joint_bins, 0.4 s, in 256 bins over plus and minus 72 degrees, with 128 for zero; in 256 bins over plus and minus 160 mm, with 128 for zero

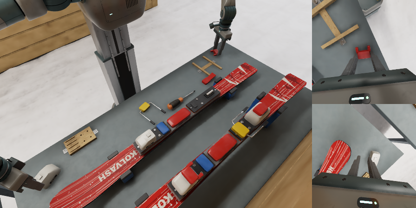R joints 78 85 -101 95 87 -67 -109, 448 -642 146, 0 0 -100, -87 -49 1, 29. L joints 55 90 -106 114 63 -44 106, 295 560 20, 0 0 -100, -94 34 0, 48. Torso joints 892. Base. Camera 833 -361 801, -48 33 -81, 62 78 -4

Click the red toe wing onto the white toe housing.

128 128 128 128 128 128 128 59 132 121 135 146 121 108 119 77 128 128 128 128
